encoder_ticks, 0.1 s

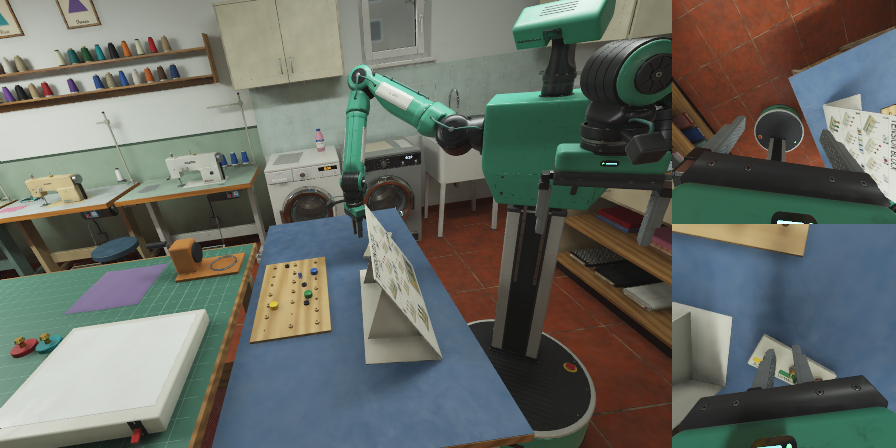R joints 29 123 -86 128 -97 33 -133, 175 -583 922, -1 0 -100, -59 -81 0, 25. L joints 112 20 -93 83 -70 97 -117, 610 50 1253, 0 0 -100, 0 -100 0, 110. Torso joints 710. Base. Camera 1142 -34 1511, -75 -50 -44, -50 86 -12
2373,3442,1073,3506,948,2420,532,25,3322,2279,986,2991,1251,3150,719,110,710,0,0,2048

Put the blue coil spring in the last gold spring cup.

2388,3377,1141,3415,1016,2489,536,25,3323,2281,986,2994,1251,3149,720,110,710,0,0,2048
